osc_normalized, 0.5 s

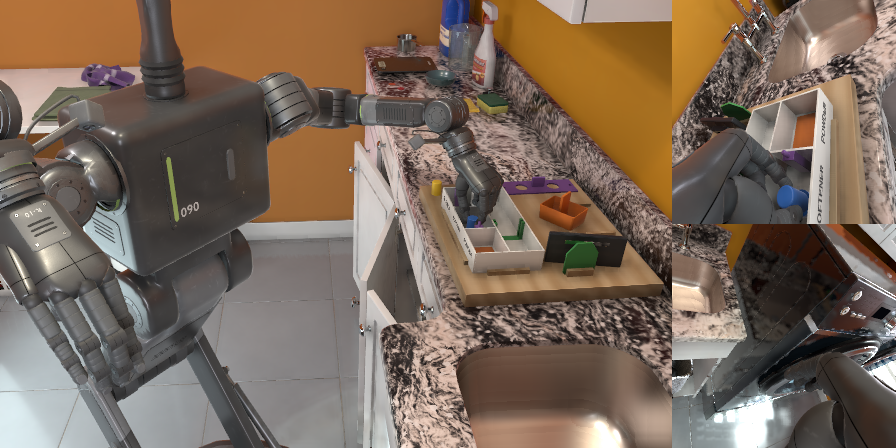R 349 -361 1265, 0 0 -100, 100 0 0, 96, tips 15 -12 123, 21 106 124, 4 106 125, -13 107 122, -28 104 102. L 294 485 983, 4 0 -100, -97 22 -4, 8, tips 15 -29 124, 16 -59 125, 7 -45 62, -10 -43 56, -22 -42 51. Base. Camera 819 -566 1663, -55 65 -52, 76 65 0

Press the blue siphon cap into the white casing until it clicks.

[0.000, -0.002, 0.000, 0.000, 0.000, 0.000, -1.00, 0.000, 0.000, 0.000, 0.000, 0.000, 0.000, 0.000, 0.000, 0.000, 0.000, 0.000, 0.000, 0.000, 0.000, 0.000, 0.002, 0.002, 0.000, 0.000, 0.000, 0.000, 0.63, 0.005, 0.042, 0.002, -0.003, -0.068, 0.002, 0.000, 0.006, 0.026, 0.000, 0.010, 0.024, 0.001, 0.007, 0.014, 0.000, 0.000, 0.000]
